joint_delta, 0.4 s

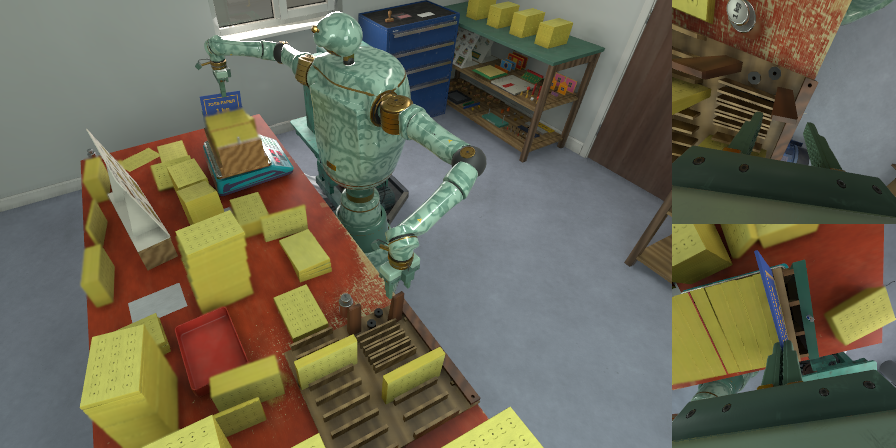R joints 116 108 -96 94 128 -125 43, 263 -649 339, 7 -2 -100, -24 -97 0, 2. L joints 88 90 -104 91 112 -82 -70, 346 577 182, -1 1 -100, -100 8 1, 58. Torso joints 387. Base. Camera 927 1086 1156, -43 -59 -68, -79 62 -4

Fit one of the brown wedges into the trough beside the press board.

R554564405546396624428498 L453468465465473609458460 B500500500
